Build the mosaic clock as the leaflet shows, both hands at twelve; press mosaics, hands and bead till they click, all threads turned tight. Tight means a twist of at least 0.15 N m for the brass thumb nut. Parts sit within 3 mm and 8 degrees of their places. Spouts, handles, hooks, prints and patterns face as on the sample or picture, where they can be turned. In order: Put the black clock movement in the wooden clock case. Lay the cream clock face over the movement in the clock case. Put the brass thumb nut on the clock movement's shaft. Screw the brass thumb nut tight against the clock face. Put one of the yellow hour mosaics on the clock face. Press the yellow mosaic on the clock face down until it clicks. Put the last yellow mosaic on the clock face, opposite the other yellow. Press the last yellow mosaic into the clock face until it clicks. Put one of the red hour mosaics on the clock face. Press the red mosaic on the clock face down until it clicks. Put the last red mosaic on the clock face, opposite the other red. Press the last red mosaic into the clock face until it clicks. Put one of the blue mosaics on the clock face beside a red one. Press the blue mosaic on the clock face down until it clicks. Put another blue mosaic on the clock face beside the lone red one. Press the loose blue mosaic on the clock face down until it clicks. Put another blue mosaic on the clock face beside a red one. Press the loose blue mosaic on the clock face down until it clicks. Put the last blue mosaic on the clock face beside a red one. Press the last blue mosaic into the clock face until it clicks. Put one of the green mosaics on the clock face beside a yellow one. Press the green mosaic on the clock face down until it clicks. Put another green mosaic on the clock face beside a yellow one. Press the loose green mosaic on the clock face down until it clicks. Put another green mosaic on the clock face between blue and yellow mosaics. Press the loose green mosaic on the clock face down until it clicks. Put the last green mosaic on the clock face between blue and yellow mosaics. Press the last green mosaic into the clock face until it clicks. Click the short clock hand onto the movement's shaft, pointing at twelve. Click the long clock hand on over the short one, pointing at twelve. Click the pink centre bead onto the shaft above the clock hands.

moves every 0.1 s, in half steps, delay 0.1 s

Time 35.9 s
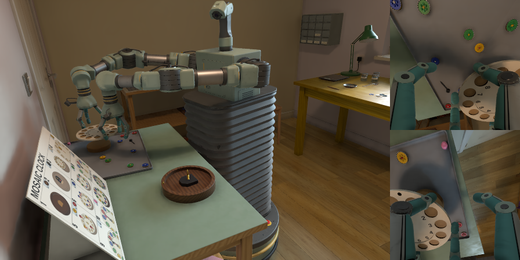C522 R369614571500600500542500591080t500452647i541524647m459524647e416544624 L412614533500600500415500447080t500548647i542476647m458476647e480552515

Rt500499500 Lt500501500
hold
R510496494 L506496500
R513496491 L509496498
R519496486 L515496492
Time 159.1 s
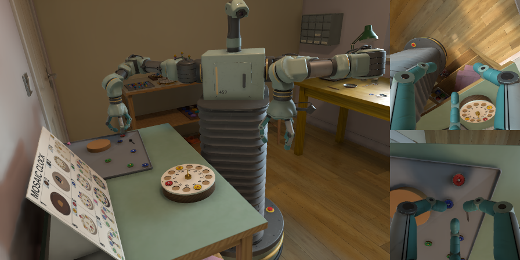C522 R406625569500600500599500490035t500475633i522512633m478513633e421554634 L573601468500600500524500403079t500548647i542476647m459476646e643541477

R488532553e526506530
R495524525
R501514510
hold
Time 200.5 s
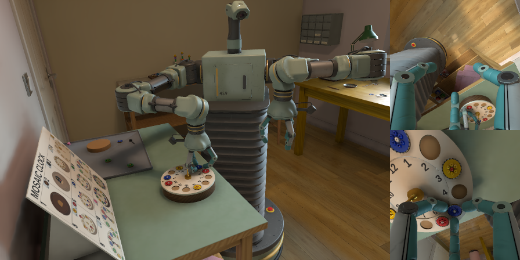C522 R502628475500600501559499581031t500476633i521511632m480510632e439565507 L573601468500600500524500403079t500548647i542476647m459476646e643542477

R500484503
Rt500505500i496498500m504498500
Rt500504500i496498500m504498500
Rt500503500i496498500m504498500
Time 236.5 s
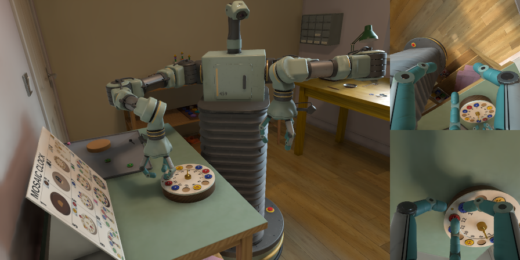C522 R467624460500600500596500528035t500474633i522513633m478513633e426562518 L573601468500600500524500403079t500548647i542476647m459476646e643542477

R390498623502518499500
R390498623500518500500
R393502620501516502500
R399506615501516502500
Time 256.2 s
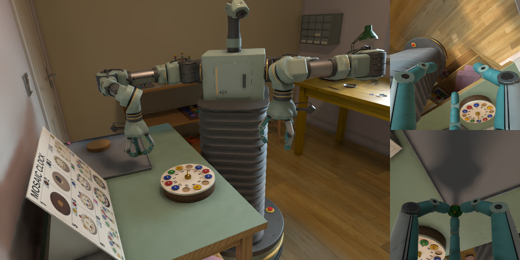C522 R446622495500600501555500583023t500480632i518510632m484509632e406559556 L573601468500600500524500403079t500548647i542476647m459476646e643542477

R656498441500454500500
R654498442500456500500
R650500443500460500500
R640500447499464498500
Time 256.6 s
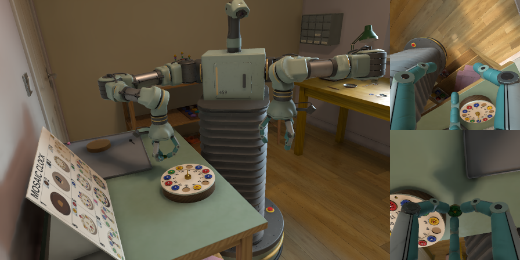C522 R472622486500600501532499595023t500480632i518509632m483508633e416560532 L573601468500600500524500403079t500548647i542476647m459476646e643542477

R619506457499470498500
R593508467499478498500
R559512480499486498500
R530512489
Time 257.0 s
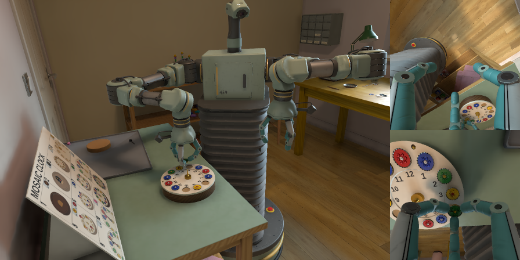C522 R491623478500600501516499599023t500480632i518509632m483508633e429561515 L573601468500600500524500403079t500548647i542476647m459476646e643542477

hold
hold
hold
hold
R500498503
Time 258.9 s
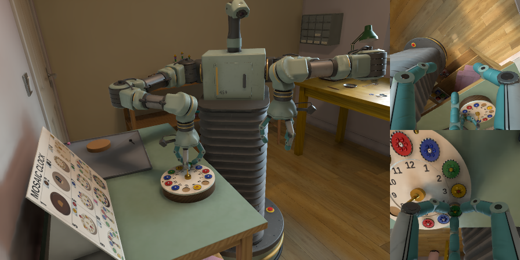C522 R493627478500600500513500599023t500480632i518509632m483508633e432563513 L573601468500600500524500403079t500548647i542476647m459476646e643542477

R501504502t500501500i499499500m501500500
Rt500499500i501500500m499500500
Rt500497500i502501500m498501500
Rt500496500i503502500m497501500
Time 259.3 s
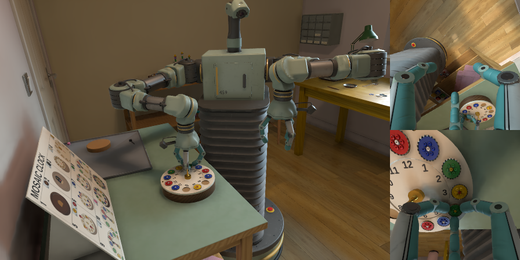C522 R493628478500600501512499599024t500480632i518509632m483509633e432564513 L573601468500600500524500403079t500548647i542476647m459476646e643542477

Rt500498500
Rm498502500
hold
hold
hold
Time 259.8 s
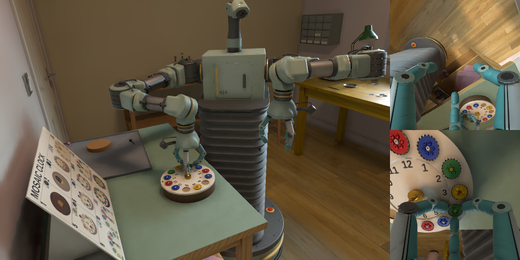C522 R493628478500600501512499599031t500477632i521511632m480511633e432564513 L573601468500600500524500403079t500548647i542476647m459476646e643542477

R500492503
R498486504t500505500i496499500m504498500
R498484504i496498500m505498500
Rt500505500i496498500
Rt500503500i496498500m505498500
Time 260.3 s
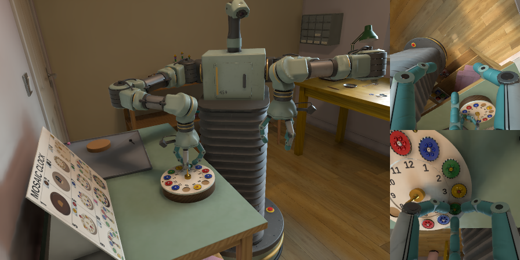C522 R493627478500600500512500599023t500481632i518510632m483509633e432563513 L573601468500600500524500403079t500548647i542476647m459476646e643542477

Rt500503500i496498500m504498500
Rt500500499i498499499m503499499
Rt500506496i490494494m510494493
Rt500501499i497499498m503498498
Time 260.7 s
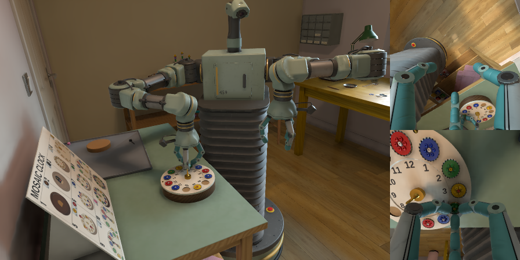C522 R492626478500600500512500599016t500484632i514508632m487508632e432563513 L573601468500600500524500403079t500548647i542476647m459476646e643542477

Rt500505497i492496495m508495495
Rt500498502i501501502m498501502
Rt500499503i504502504m495503504
Rt500498503
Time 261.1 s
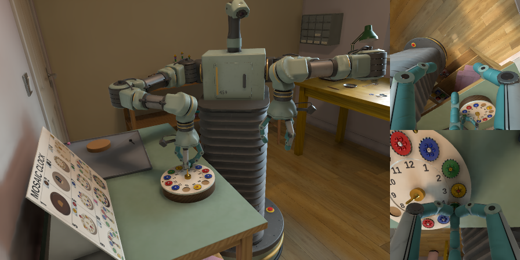C522 R492627478500600501512499599006t500487630i509505629m492504629e432563513 L573601468500600500524500403079t500548647i542476647m459476646e643542477

hold
R500502503
R500506503
R500512503
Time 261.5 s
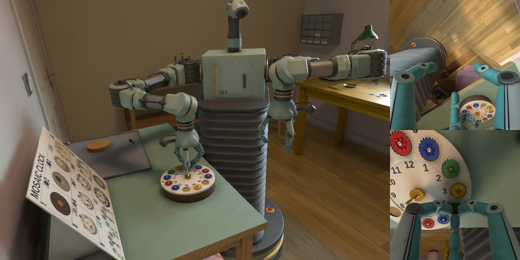C522 R493627478500600501512499599013t500486633i513507633m488507633e432563513 L573601468500600500524500403079t500548647i542476647m459476646e643542477

R500516503
R500520503
R498522501
Rt500499502
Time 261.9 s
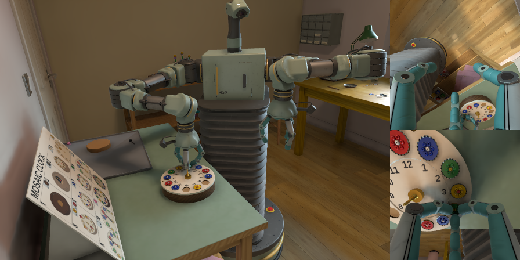C522 R493628478500600500512500599013t500486631i513507632m488507632e432564513 L573601468500600500524500403079t500548647i542476647m459476646e643542477

Rt500493502i504502501m495502501
R500514503t500492503i505503502m493503502
R500506503t500491503i506503502
R498492501t500490505i507504504m492504504
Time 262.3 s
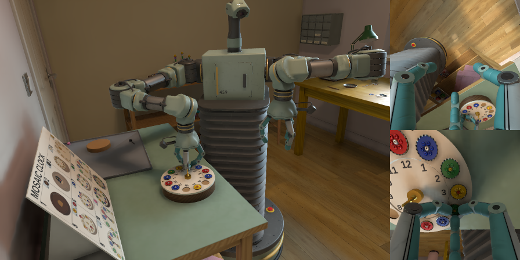C522 R493628478500600500512500599016t500485629i514508630m486508630e432564513 L573601468500600500524500403079t500548647i542476647m459476646e643542477

R498480501t500490506i507504505m493504504
R498476501t500493505m499501501
R500474503t500501500i499500500m502499499
Rt500504498i497499499
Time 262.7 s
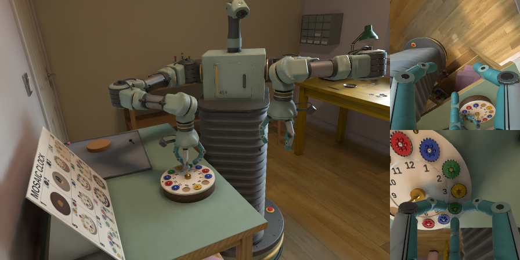C522 R492626478500600500512500599032t500475635i521512634m480511634e432563513 L573601467500600500524500403079t500548647i542476647m459476646e643542477

Rt500505498i497498498m502499499
hold
hold
hold
hold
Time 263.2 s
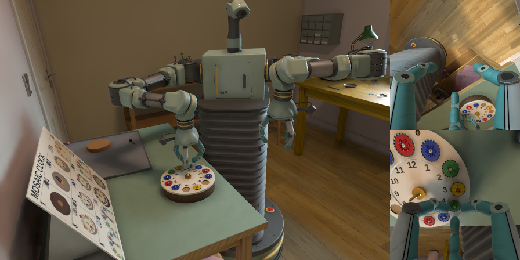C522 R492625478500600501512499599025t500480633i518510632m482510633e431562513 L573601468500600500524500403079t500548647i542476647m459476646e643542477

R501492502
R498482501
R491460502
R476442503498502501500t500495500i504502500m496502500
R440440504500510500500t500494500i505503500m496503500
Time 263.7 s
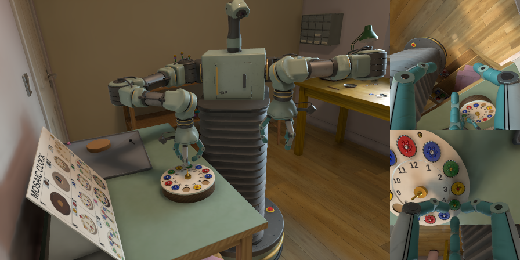C522 R492623478500600501512499599025t500480633i518510632m482510633e431560513 L573601468500600500524500403079t500548647i542476647m459476646e643542477

R399450506500518500500
R361470508500528500500
R338484509500538500500
R331494510500548500500
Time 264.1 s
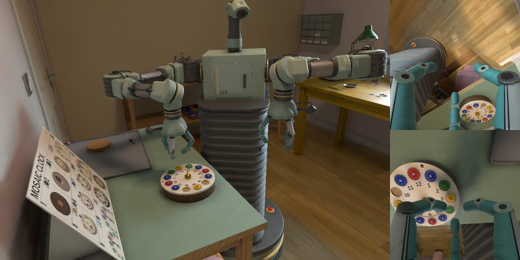C522 R479614478500600500520500598035t500474633i522513633m478513633e423555522 L574601468500600500524500403079t500548647i542476647m459476646e643542477

R328496510500556500500
R329496508500562500500
R328498510501566502500
R329498508500570503500
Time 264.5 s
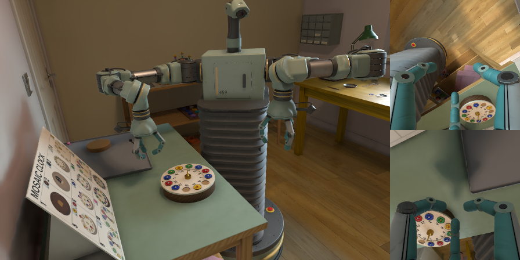C522 R451614479501600500547499588036t500474633i522513633m478513633e412555538 L573601468500600500524500403079t500548647i542476647m459476646e643542477

R329498508500574503500
R331498510500576503500
R331498510500576500500
R331496510500574500500
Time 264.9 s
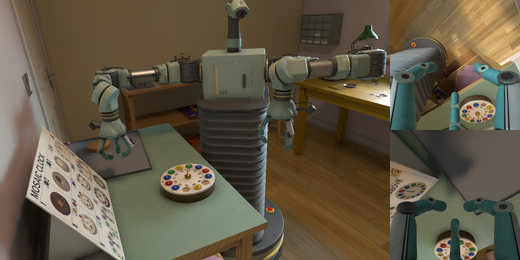C522 R423614480500600500578499562036t500474633i522513633m478513633e408555549 L573601468500600500524500403079t500548647i542476647m459476646e643542477

R329496508498572501500
R331496510500568503500
R335504509500564503500
R352528507500556503500
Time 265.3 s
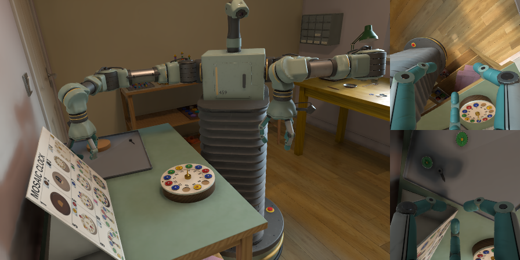C522 R395614481501600500597499526036t500474633i522513633m478513633e407556551 L573601468500600500524500403079t500548647i542476647m459476646e643542477

R376558507500548503500
R419578504500538503500
R457582503500530503500
R486564502500518503500
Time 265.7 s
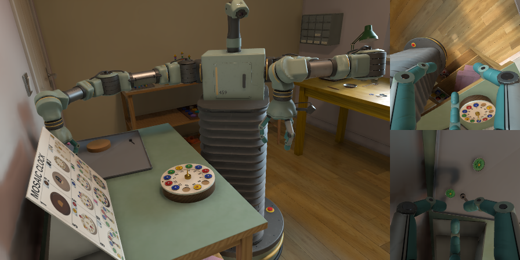C522 R373621483501600500600499496036t500474633i522513633m478513633e411559542 L573601468500600500524500403079t500548647i542476647m459476646e643542477

R498542501
R504518502498504501500
hold
hold
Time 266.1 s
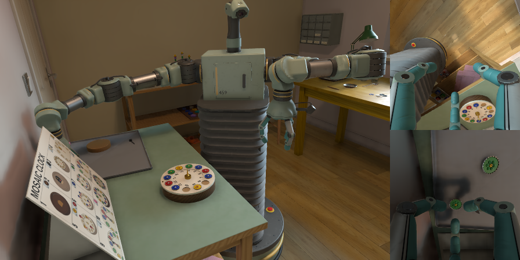C522 R371630483500600500599500488036t500474633i522513633m478513633e412564540 L573601468500600500524500403079t500548647i542476647m459476646e643542477

hold
hold
R503496503
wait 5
R504496502
R507494502
hold
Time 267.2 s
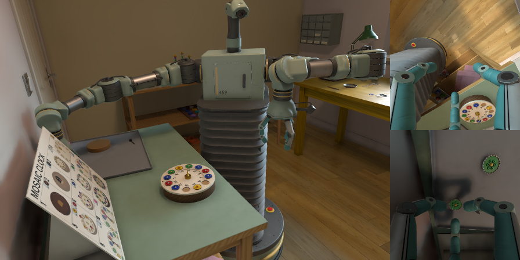C522 R371631482500600500599500488036t500474633i522513633m478513633e412564540 L573601468500600500524500403079t500548647i542476647m459476646e643542477

hold
hold
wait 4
R504502502500488500500
R504510502500476500500
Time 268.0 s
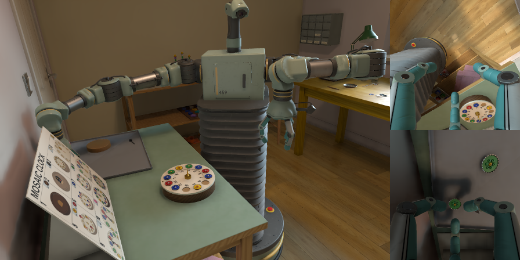C522 R371630482500600500599500488036t500474633i522513633m478513633e412564540 L573601468500600500524500403079t500548647i542476647m459476646e643542477

R504522502500470500500
R503530503500472500500
R503528503
R503520503
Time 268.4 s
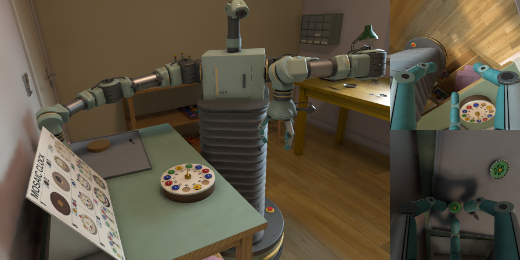C522 R371634482501600500600499503036t500474633i522513633m478513633e412566539 L573601468500600500524500403079t500548647i542476647m459476646e643542477

R505510503
R505504503
hold
Rt500506500i496498500m504498500
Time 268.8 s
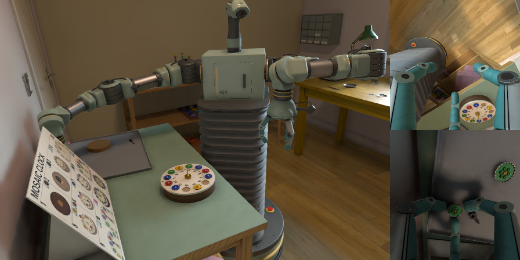C522 R371636482500600500600500505036t500474633i522513633m478513633e412567539 L573601468500600500524500403079t500548647i542476647m459476646e643542477

Rm504497500
Rt500506500i496498500m504497500
Ri496498500m504497500
Rt500504499i496497500m504498500
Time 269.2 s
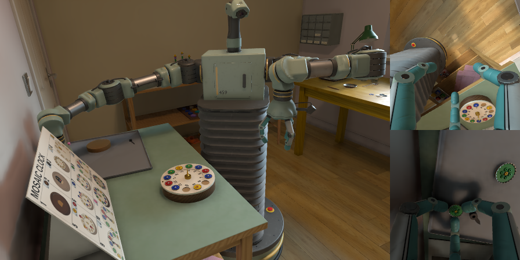C522 R371636482499600500600501505028t500477633i519511633m482510633e412567539 L573601468500600500524500403079t500548647i542476647m459476646e643542477

Rt500504500i496498500
Rt500501500i500501500m500501500
Rt500501499i497499498m503499498
Rt500502498i495498497m505498497
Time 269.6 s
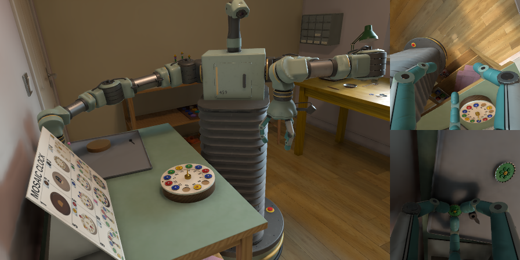C522 R371636482500600500600500505024t500480632i517510633m483509633e413567539 L573601468500600500524500403079t500548647i542476647m459476646e643542477

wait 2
R504496502
R504486502
R504462502
R505434503500498500500
R513396502500496500500
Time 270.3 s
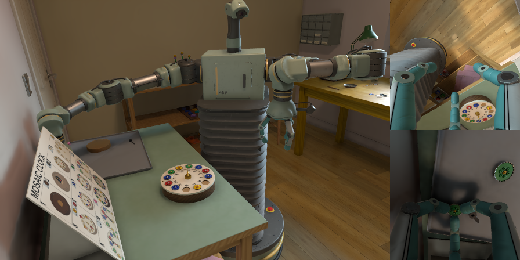C522 R371635482501600500600499505022t500480632i516510632m485509632e412566539 L573601468500600500524500403079t500548647i542476647m459476646e643542477

R528374499500492500500
R569384488500488500500
R609414476500482500500
R644450467501476502500i497497499m503498499
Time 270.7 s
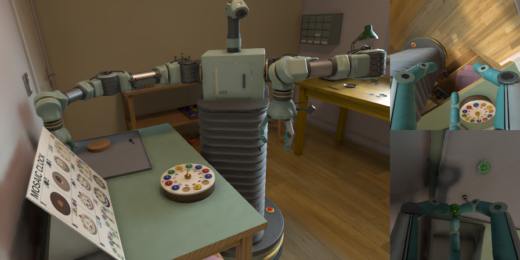C522 R375618482500600500600500509022t500480632i516509632m485508632e410557543 L573601468500600500524500403079t500548647i542476647m459476646e643542477

R661476465500470500500
R668490465500464500500
R670496463502460499500
R671496462502458499500e520494456
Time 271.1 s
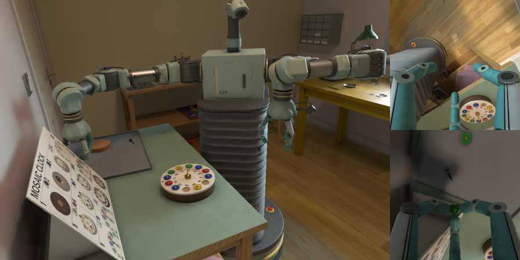C522 R399612476499600500597500524022t500480632i516509632m485508632e409555546 L573601468500600500524500403079t500548647i542476647m459476646e643542477

R671496462500456497500
R671496462499454498500
R670498463499452498500
R670498463500450500500
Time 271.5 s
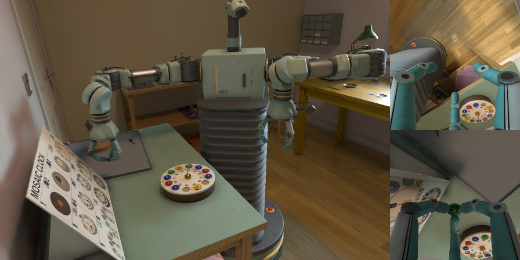C522 R426612469500600500588500547022t500480632i516509633m485508632e412554539 L573601468500600500524500403079t500548647i542476647m459476646e643541477

R668496462500450500500
R668496462500450500500
R668496462500452497500
R668498462500454497500
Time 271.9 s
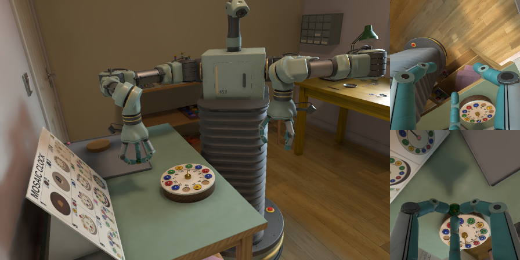C522 R453612463499600500572500569022t500480632i516509633m485508632e421554525 L573601468500600500524500403079t500548647i542476647m459476646e643541477

R670498463500456497500
R670498463500460500500
R667500463500464500500
R657514464498468501500
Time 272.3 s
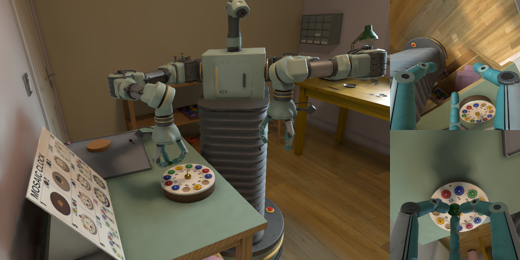C522 R481612456500600501552499585022t500480632i516509633m485508632e435553510 L573601468500600500524500403079t500548647i542476647m459476646e643541477

R640532468499472498500
R601556478499478498500
R560568490499484498500
R524558497i497497497m502498499
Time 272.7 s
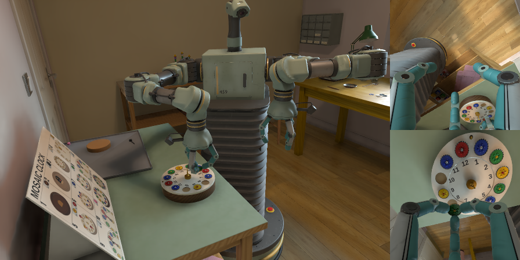C522 R504616451500600501537499593022t500480632i516509633m485508632e452555498 L574601468500600500524500403079t500548647i542476647m459476646e643541477

R507540502
R500518503
hold
Rt500502499i499498499m501499499
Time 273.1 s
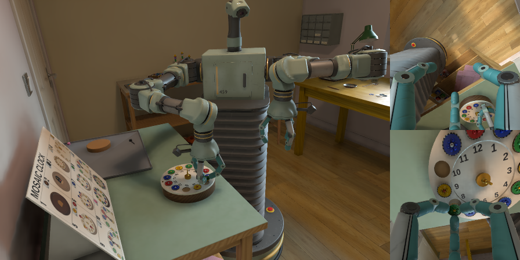C522 R508625450500600500534500594022t500480632i516509632m485508633e455561497 L573601468500600500524500403079t500548647i542476647m459476646e643541477

hold
hold
hold
hold
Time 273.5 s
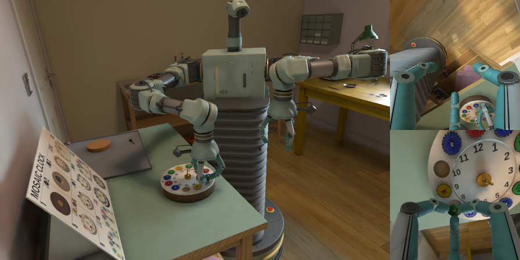C522 R508625450500600500534500594022t500480632i516509632m485508632e455561497 L574601468500600500524500403079t500548647i542476647m459476646e643541477

R496498501
R494498502
hold
hold
hold
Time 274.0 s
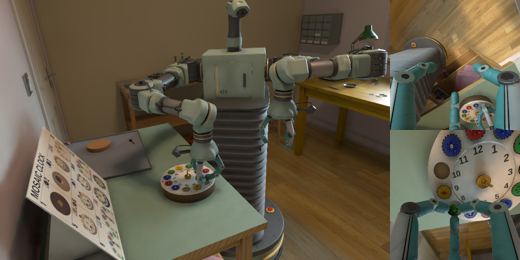C522 R507625450500600500534500594022t500480632i516509632m485508632e455561497 L574601468500600500524500403079t500548647i542476647m459476646e643541477

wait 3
R500500503500498500500
R500504503
R501510504
R500514503500498500500
R500512503
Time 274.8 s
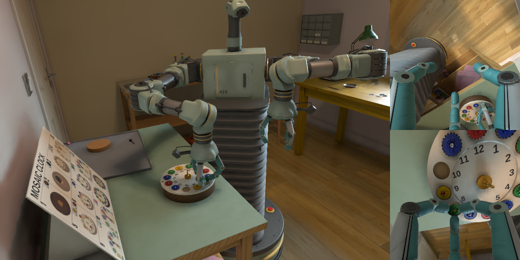C522 R507626450500600500533500594022t500480632i516509632m485508632e455561497 L574601468500600500524500403079t500548647i542476647m459476646e643541477

R500510503
Rt500501500i500499500m500499500
Rt500499500i501500500m499500500
Rt500498500i502501500m498501500
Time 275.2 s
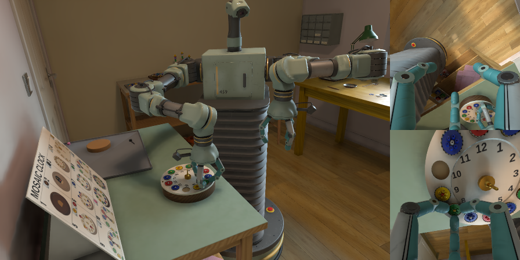C522 R507628450500600500532500595022t500480632i517509632m485508632e455563497 L574601468500600500524500403079t500548647i542476647m459476646e643541477

Rt500496500i503502500m497502500
Rm497502500
Rt500499500m497503500
Ri501501500
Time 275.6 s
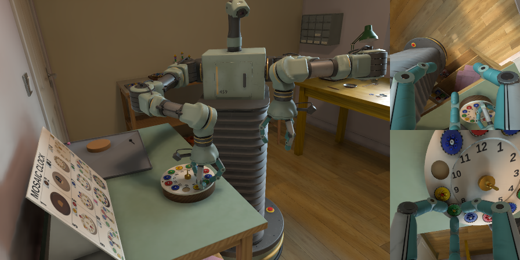C522 R507628450500600500532500595029t500476632i519510632m482509632e455563497 L574601468500600500524500403079t500548647i542476647m459476646e643541477

hold
hold
Ri500501500
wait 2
R498492501
R497488500t500504500i497498500m503498500
R497486500t500505500i496498500m504498500
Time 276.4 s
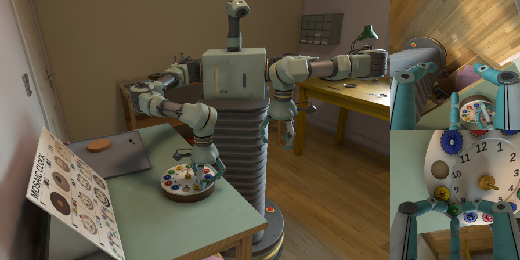C522 R507628450500600500532500595031t500476632i520512632m480511632e455563497 L574601468500600500524500403079t500548647i542476647m459476646e643541477

Ri496498500m504498500
Rt500504500i496498500m504498500
Ri496498500m504498500
Rt500503500i497498500
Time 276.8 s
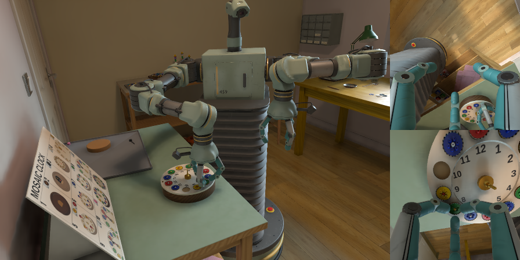C522 R507627450500600500532500595021t500482632i516509632m484509632e455562497 L574601468500600500524500403079t500548647i542476647m459476646e643541477

Rt500501500i498498499m503499499
Rt500506496i491495494m509495494
Rt500501499i498499499m502499499
Rt500505498i494496497m506496497
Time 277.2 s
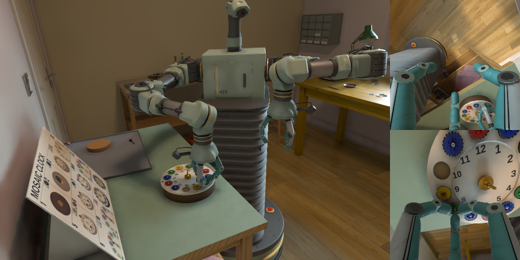C522 R507627450500600500532500595011t500485631i511506631m489507631e455562497 L574601468500600500524500403079t500548647i542476647m459476646e643541477

Rt500498502i504502503m496502503
R500500503i504502503m496502503
R500506503t500498502
R500512503t500499501
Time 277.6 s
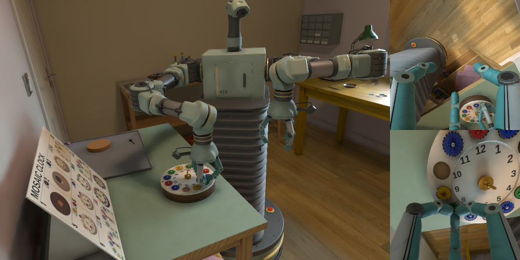C522 R507627450500600500532500595009t500486631i510506631m490506631e455562497 L574601468500600500524500403079t500548647i542476647m459476646e643541477

R498518504
R498520504
R498520504t500500501
R498520504i501501502
